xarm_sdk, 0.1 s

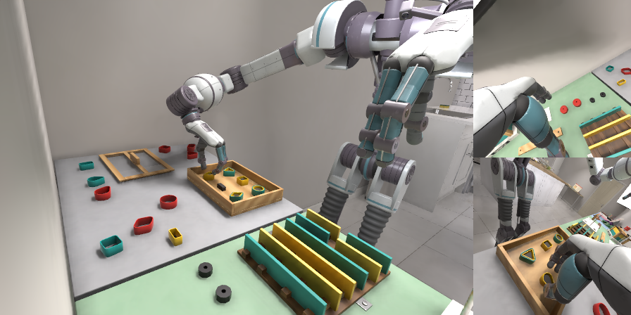R 499 -314 59, 0 1 -100, -33 94 1, 36, tips 21 30 153, 34 87 155, 9 86 154. L 598 279 333, 0 0 -100, -100 0 0, 119, tips 22 14 152, 30 -130 154, 6 -130 154. Base. Camera 991 404 416, -61 -72 -34, -78 63 7
right.set_servo_cartesian([498.8, -314.4, 58.8, 179.6, 0.4, -160.6])
right.set_gripper_position(258)
right.move_thumb(21.4, 29.9, 152.8)
right.move_index(33.7, 86.5, 154.5)
right.move_middle(9.2, 86.4, 154.3)
left.set_servo_cartesian([597.6, 279.2, 333.2, -180.0, 0.0, -90.0])
left.set_gripper_position(850)
left.move_thumb(21.5, 13.6, 151.9)
left.move_index(29.9, -129.6, 153.6)
left.move_middle(5.8, -130.1, 154.5)
base.move(0.0, 0.0, 0.0)

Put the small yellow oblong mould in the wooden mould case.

right.set_servo_cartesian([522.5, -293.1, 83.8, 179.8, -0.1, -163.1])
right.set_gripper_position(359)
right.move_thumb(21.4, 21.9, 152.8)
right.move_index(33.7, 92.8, 154.5)
right.move_middle(9.2, 94.4, 154.3)
left.set_servo_cartesian([597.8, 279.5, 332.6, -180.0, 0.0, -90.0])
base.move(-0.1, 0.0, 0.0)
